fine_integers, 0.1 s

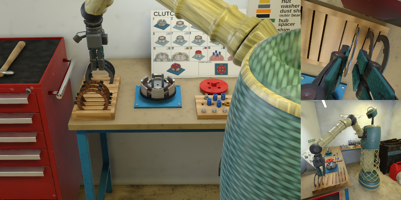R 834 -663 128, 0 0 -100, 31 -95 -1, 18. Base. Camera 103 688 895, 30 -80 -53, -94 -34 -3
83439,-66292,12750,-30962,-4988,56,1798,0,0,0

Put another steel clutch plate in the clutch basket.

83416,-66306,12741,-30960,-4991,56,1,-1,1,1
